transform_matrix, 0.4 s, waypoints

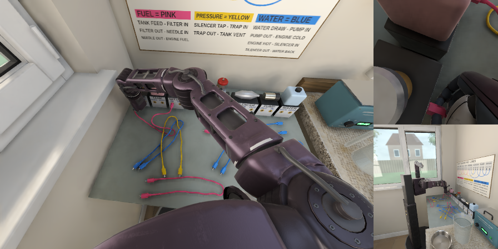R 630 81 33, 58 49 -65, -41 -51 -75, 0, tips 11 32 89, 15 50 92, 6 37 53, -8 37 46, -18 35 42. Base. Head -18 56. Camera 117 -22 529, 53 -17 -83, -31 -95 0
matrix: 0.700 -0.413 0.583 0.630 -0.708 -0.513 0.486 0.081 0.098 -0.753 -0.651 0.033; gripper: 0.000; thumb: 0.011 0.032 0.089; index: 0.015 0.050 0.092; middle: 0.006 0.037 0.053; ring: -0.008 0.037 0.046; little: -0.018 0.035 0.042
base: 0.000 0.000 0.000
head: -0.311 0.981

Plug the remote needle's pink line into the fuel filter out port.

matrix: 0.631 -0.410 0.659 0.639 -0.757 -0.511 0.407 0.078 0.170 -0.755 -0.633 0.035; thumb: 0.018 0.052 0.076; index: 0.020 0.029 0.077; middle: 0.005 0.037 0.053; ring: -0.009 0.036 0.047; little: -0.018 0.036 0.042
